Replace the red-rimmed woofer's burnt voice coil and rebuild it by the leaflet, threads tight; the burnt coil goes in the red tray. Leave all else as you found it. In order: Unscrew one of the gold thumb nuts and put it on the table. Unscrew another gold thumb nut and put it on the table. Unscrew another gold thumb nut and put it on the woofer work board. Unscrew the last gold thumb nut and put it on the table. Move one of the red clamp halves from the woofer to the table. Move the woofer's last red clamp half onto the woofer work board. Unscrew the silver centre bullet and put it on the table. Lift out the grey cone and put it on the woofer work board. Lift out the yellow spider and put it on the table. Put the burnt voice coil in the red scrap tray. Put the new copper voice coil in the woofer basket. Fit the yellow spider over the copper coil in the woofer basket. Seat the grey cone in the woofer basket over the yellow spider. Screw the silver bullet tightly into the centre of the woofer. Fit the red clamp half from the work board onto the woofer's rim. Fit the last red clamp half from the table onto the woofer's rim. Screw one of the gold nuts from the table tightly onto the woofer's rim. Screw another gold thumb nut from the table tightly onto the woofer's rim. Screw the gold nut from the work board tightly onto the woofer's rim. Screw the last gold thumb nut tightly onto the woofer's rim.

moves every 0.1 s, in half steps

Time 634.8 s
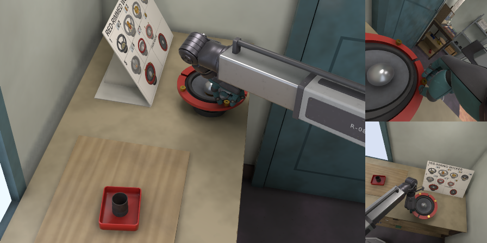C544 R551733518500600500600500507021t515530621i523567623m506565622r492529568l482530559e542680497

R500500500499422502500r500502510l500501510
R500498500499396502500t500499501
R500498500500390500500r499502507l500501505
R501498498500388500500l500501502
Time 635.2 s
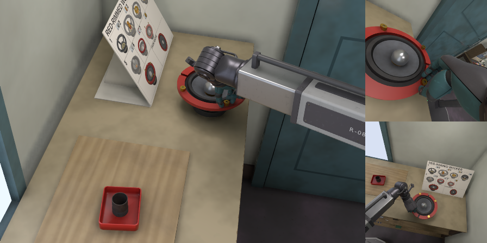C544 R551733518500600499575501567022t515529622i523566623m506566623r492531576l482531567e552680482

R501498498500390500500l500501502
R502498501502390501500l500501502
R502498501501390503500
R501498498499390502500
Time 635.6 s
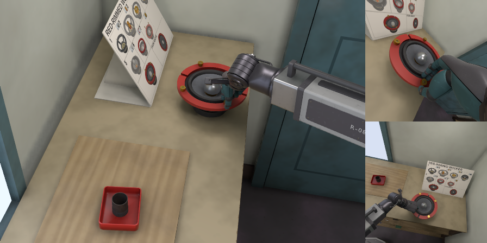C544 R551733517501600499491502600023t515529622i523566623m506566623r491532578l482532569e573679474

R500498500499392502500l500500501
R501500503501394503500
R501498503500396504500
R501498503498396504500
